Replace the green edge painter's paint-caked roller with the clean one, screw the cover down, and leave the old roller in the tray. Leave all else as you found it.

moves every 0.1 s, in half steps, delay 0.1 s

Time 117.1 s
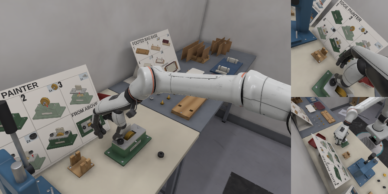C533 R480641399500600500406500535032t520544675i534597678m509598677r486557594l470556585e588554326

R530498503t501491502
R530498493t500487503
R526498482t501483503
R518502473t502481503
R507504470t505484503
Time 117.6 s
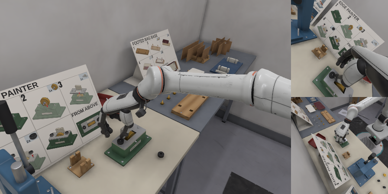C533 R486640398499600501406499534036t516540675i534597678m509598677r486557594l470556585e593551323

R498506469t507485503
R490504473t508493501
R482500481t504502500
R477500488t501507499
R476498499t499510499
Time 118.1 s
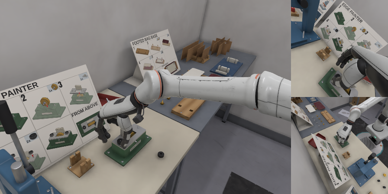C533 R483641392500600500406500535050t524526678i534597678m509598677r486557594l470556585e592551322

R473498510t498511499
R479498522t497514498
R490498533t495517497
R509498534t493510498
R522496534t488511498
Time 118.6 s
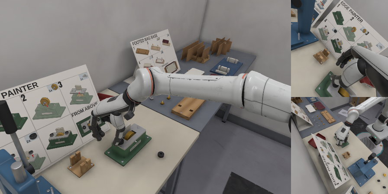C533 R479641396501600498407501536044t533532677i534597678m509598677r486557594l470556585e588554325

R530496527
R534498521t480509498
R533496512t476505498
R532496507t473499499
R532496501t470493500
